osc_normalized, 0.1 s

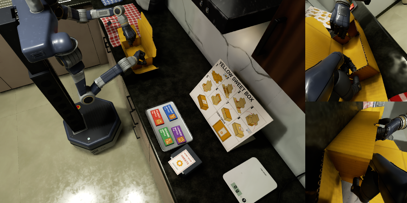R 530 -140 51, 82 -13 -56, 16 99 0, 0, tips 17 36 106, 20 50 107, 6 45 62, -10 43 56, -22 42 51. L 496 81 40, 6 0 -100, -10 99 -1, 0, tips 17 -37 105, 20 -51 107, 6 -45 63, -10 -43 56, -22 -42 51. Base. Camera 129 -1045 1067, 24 48 -84, 90 -44 0

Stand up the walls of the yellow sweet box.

[0.000, 0.002, 0.000, 0.000, 0.000, 0.000, 1.00, 0.000, 0.000, 0.000, 0.000, 0.000, 0.000, 0.000, 0.000, 0.000, 0.000, 0.000, 0.000, 0.000, 0.000, 0.000, -0.007, 0.002, -0.003, -0.011, 0.062, 0.052, 1.00, 0.000, 0.000, 0.000, 0.000, 0.000, 0.000, 0.000, 0.000, 0.000, 0.000, 0.000, 0.000, 0.000, 0.000, 0.000, 0.000, 0.000, 0.000]
